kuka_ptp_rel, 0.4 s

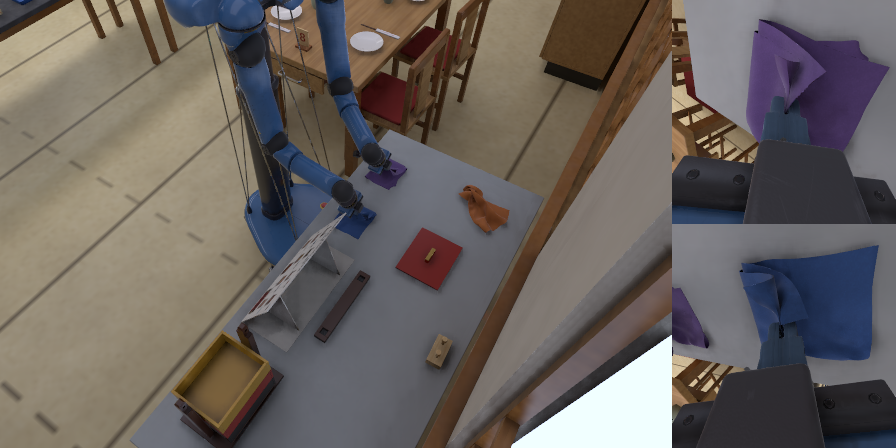R joints 7 5 88 23 -95 -6, 463 -170 63, 0 40 -92, 1 -92 -40, 3. L joints -35 14 71 -28 -104 33, 439 92 56, 0 56 -83, 1 -83 -56, 3. Torso joints 784. Base. Camera 1022 -1120 1531, -33 48 -82, 83 56 0

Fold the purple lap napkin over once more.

R: PTP_REL {A1 0.67, A2 0.44, A3 -3.21, A4 -5.83, A5 2.85, A6 -1.95}
R: GRIP(0.0)
L: PTP_REL {A1 -1.40, A2 2.14, A3 -5.69, A4 2.49, A5 3.54, A6 3.34}
L: GRIP(5.8)
